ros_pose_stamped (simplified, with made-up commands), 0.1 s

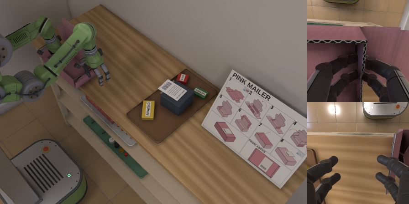R 438 -201 987, 1 -10 -99, -2 99 -10, 70, tips 18 -43 147, 18 43 147, -18 42 147, -18 -43 147. L 431 137 880, 15 9 -98, -3 100 8, 0, tips 19 7 146, 18 -5 143, -18 -4 145, -18 9 146. Base. Camera -73 -1092 2110, 42 43 -80, 71 -70 0
right_pose: {position: {x: 0.4381, y: -0.2012, z: 0.9873}, orientation: {x: -0.012, y: 0.999, z: -0.052, w: 0.003}}
right_gripper: {position: 0.0701}
right_thumb: {thumb_x: 0.0184, thumb_y: -0.0433, thumb_z: 0.1467}
right_index: {index_x: 0.0184, index_y: 0.0428, index_z: 0.1466}
right_middle: {middle_x: -0.0184, middle_y: 0.0424, middle_z: 0.1465}
right_ring: {ring_x: -0.0184, ring_y: -0.0425, ring_z: 0.1468}
left_pose: {position: {x: 0.4312, y: 0.1371, z: 0.8797}, orientation: {x: -0.012, y: 0.996, z: 0.043, w: 0.076}}
left_gripper: {position: 0.0000}
left_thumb: {thumb_x: 0.0188, thumb_y: 0.0071, thumb_z: 0.1458}
left_index: {index_x: 0.0184, index_y: -0.0055, index_z: 0.1432}
left_middle: {middle_x: -0.0184, middle_y: -0.0044, middle_z: 0.1452}
left_ring: {ring_x: -0.0184, ring_y: 0.0088, ring_z: 0.1463}
base: {forward: 0.0000, left: 0.0000, turn_left: 0.000}

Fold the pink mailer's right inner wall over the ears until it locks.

right_pose: {position: {x: 0.4387, y: -0.2011, z: 0.9865}, orientation: {x: -0.012, y: 0.999, z: -0.052, w: 0.002}}
right_gripper: {position: 0.0703}
right_index: {index_x: 0.0184, index_y: 0.0432, index_z: 0.1466}
right_middle: {middle_x: -0.0184, middle_y: 0.0430, middle_z: 0.1465}
right_ring: {ring_x: -0.0184, ring_y: -0.0428, ring_z: 0.1469}
left_pose: {position: {x: 0.4294, y: 0.1379, z: 0.8694}, orientation: {x: -0.012, y: 0.996, z: 0.042, w: 0.077}}
left_gripper: {position: 0.0005}
left_thumb: {thumb_x: 0.0188, thumb_y: -0.0080, thumb_z: 0.1388}
left_index: {index_x: 0.0184, index_y: 0.0101, index_z: 0.1361}
left_middle: {middle_x: -0.0184, middle_y: 0.0136, middle_z: 0.1352}
left_ring: {ring_x: -0.0184, ring_y: -0.0128, ring_z: 0.1353}
base: {forward: 0.0000, left: 0.0001, turn_left: 0.000}
